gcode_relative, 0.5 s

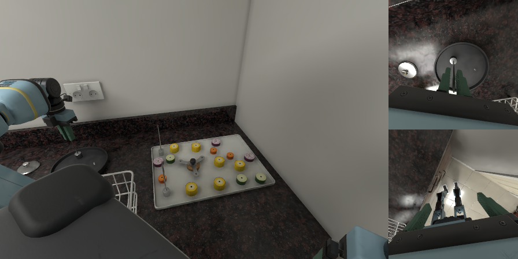R 278 -111 201, 0 0 -100, 0 -100 0, 110. L 257 802 128, 1 0 -100, 37 -93 0, 15. Base. Head 35 34. Camera 80 51 552, 68 47 -56, 57 -82 0

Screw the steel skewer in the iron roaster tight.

T2 G91 G1 X0.0 Y0.0 Z0.0 A0.0 B0.0 C-0.3 S0.0
